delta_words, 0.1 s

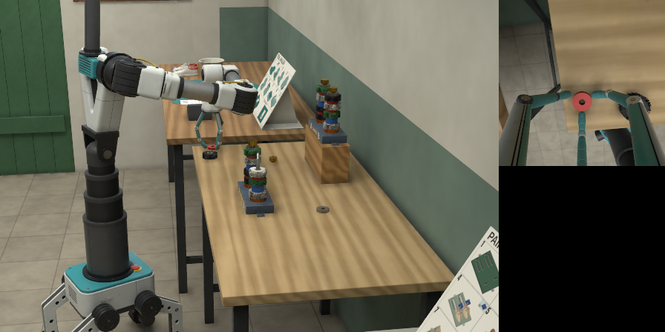R -146 903 2708, 0 100 0, -46 0 -89, 47, tips 0 -31 199, 25 15 199, -25 15 199. Base. Camera 917, 0 34 94, 100 0 0

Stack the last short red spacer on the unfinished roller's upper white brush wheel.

R down 2 tipaway 0 open 3t500499500i503501500m498501500 B500500500
